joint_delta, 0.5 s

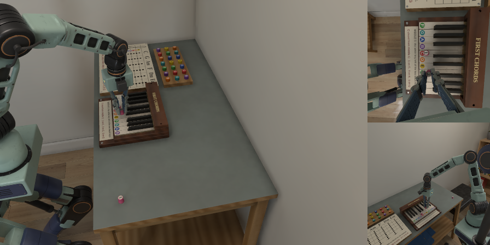R joints 32 29 64 114 -23 53 -62, 410 181 95, -5 13 -99, 96 27 -2, 15. Torso joints 221. Base. Camera 458 -790 839, 15 74 -66, 98 -21 -1

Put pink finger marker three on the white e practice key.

R487518509514484481467495 B500500500
